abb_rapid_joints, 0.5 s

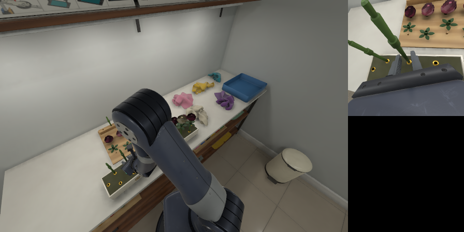R joints -52 46 119 0 -34 0, 352 369 102, 48 60 -65, 78 -62 0, 27. Torso joints 548. Base. Camera 20 146 774, 69 -8 -72, -11 -99 0
MoveAbsJ [-51.6,45.6,119.0,0.1,-34.4,-0.2], vmax, fine, tool0;
g_MoveTo 27.0;
Set_torso [547.5];
Set_base [0.0,0.0,0.0];

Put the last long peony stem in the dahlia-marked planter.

MoveAbsJ [-50.2,39.5,125.8,-0.5,-35.1,0.2], vmax, fine, tool0;
Set_base [0.1,-0.1,0.0];
